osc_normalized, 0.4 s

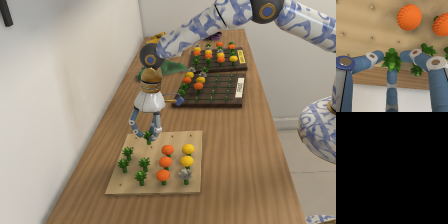R 693 73 91, 18 3 -98, 34 94 9, 30, tips 0 -23 146, 20 11 146, -20 11 146. Base. Camera 469 1045 663, 14 -88 -45, -99 -10 -11

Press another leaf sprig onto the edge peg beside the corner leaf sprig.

[-0.192, -0.536, 0.128, -0.002, 0.014, -0.040, 0.79, 0.000, 0.000, 0.000, 0.000, 0.000, 0.000, 0.000, 0.000, 0.000, 0.000, 0.000, 0.000]
